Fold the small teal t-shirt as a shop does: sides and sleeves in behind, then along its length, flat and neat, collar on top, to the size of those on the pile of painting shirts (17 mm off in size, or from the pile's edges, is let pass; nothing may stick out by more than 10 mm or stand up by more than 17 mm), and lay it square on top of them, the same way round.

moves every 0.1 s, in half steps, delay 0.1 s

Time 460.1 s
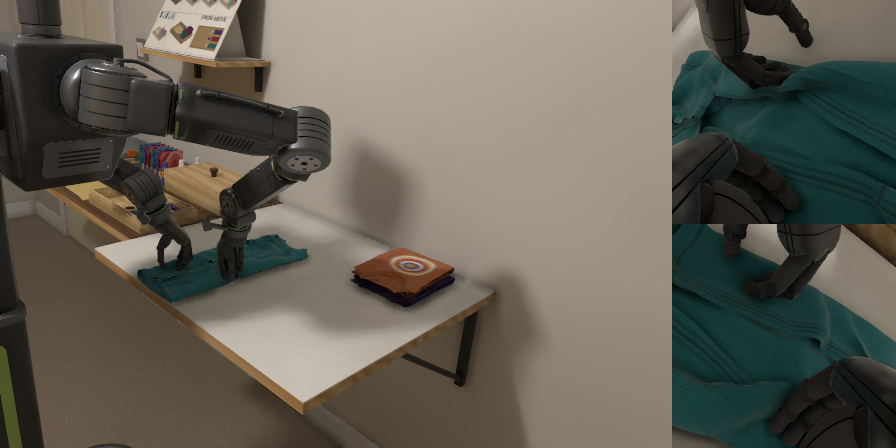C521 R451649540514595473455531584024t513521605i518558605m503558605r489558602l477560591e493555486 L415649550479597492409477466024t513479604i518442605m503442605r490442602l477440592e342591591

hold
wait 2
Ri500499501
hold
Ri500499500m500499499
Lm500499500
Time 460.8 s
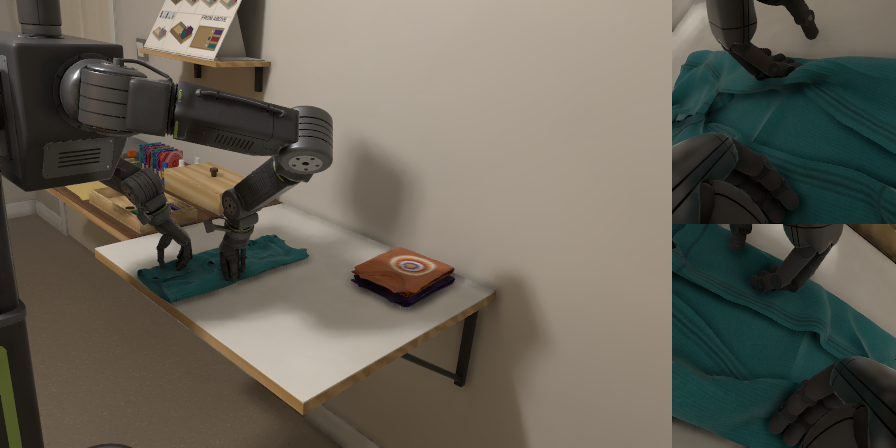C521 R452649538514595473455531584024t513521605i518557606m503558605r489558602l477560591e494554484 L415649550479597492409477466024t513479604i518442605m503443605r490442602l477440592e342591591

R500496500 L499494497i501499500
R501488503502500501500m500500501 L498486499
R502482507i500501500 L498476499
R501476509504500501500 L497470501
R498474510506500502500 L495466502i499501500
R496472511507500503500 L494464504m500501500
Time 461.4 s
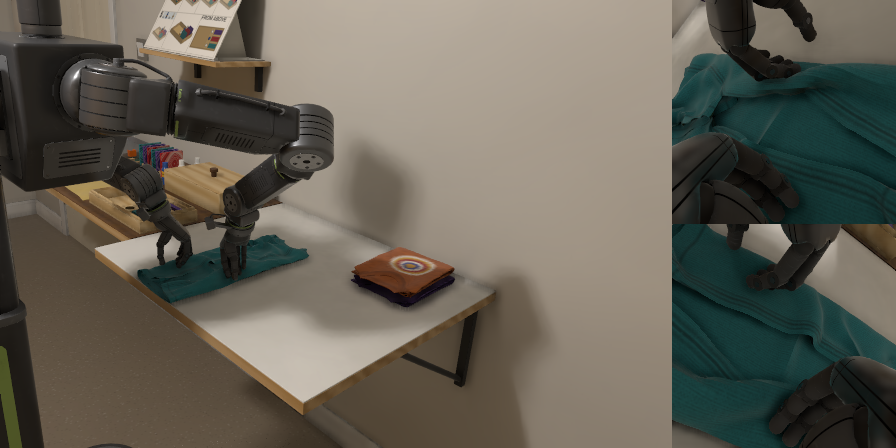C521 R453647539514595474455530584024t513521605i518558605m503557605r489558602l477560591e494553484 L414646550479597492409477466025t513479604i519442605m503442605r490442602l477440592e342590591

R490474515507500503500 L492462505500502500500
R485476518509500505500 L491462507e500476522
R480482520509500505500 L488462508500504500500e504464529
R477490521511500506500 L487464512500506500500e506454534
R475500521509500505500 L485466511500506500500e502452535
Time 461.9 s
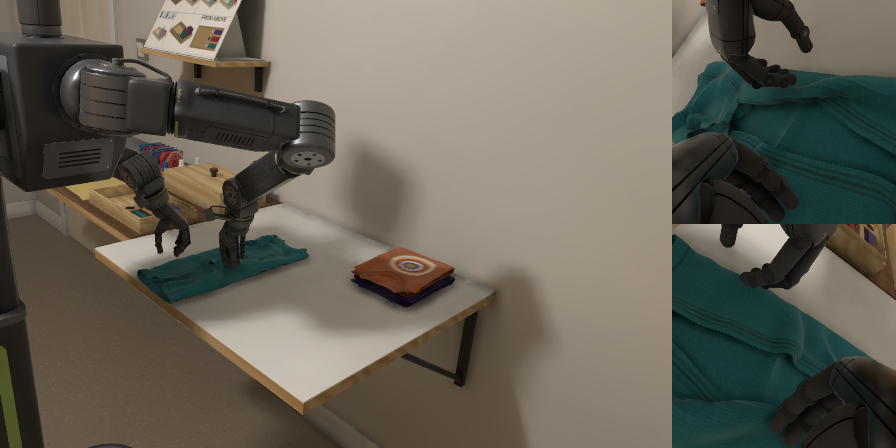C521 R451642542511597479454524586024t513521605i518558605m503557605r489558602l477560591e494552483 L413639551479597492408478467024t513479604i517443605m503443605r490442602l477440592e341586594

R477508521509500505500 L484466513500506500500e497454531
R480516518507500503500 L482468513500506500500e495458526
R484522513507500503500 L482470513500506500500e493460523
R488526508 L485476511e494462521
R494528504 L488480508499504502500e496468518
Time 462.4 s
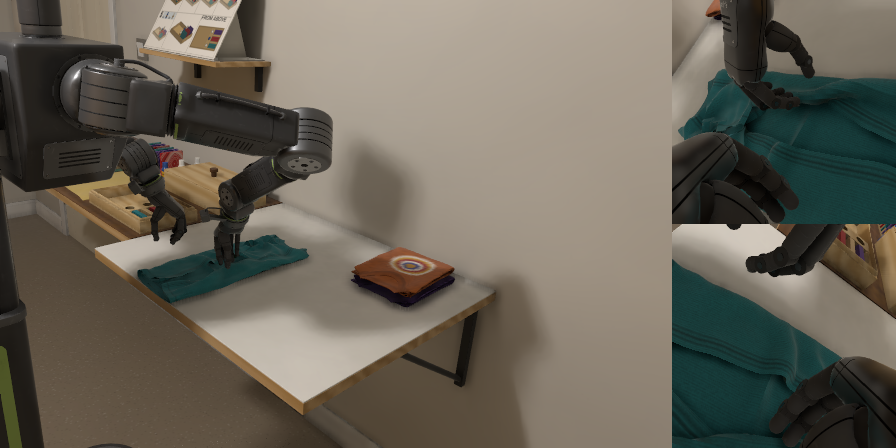C521 R447644546508598484454518587024t513521605i518558605m503557605r489558602l477560591e493555485 L410633554479598493407478471024t513479604i517443605m503443605r490442602l477440592e341578600

R497526501 L492486505e498476512
R499524497500500500500
hold
hold
hold
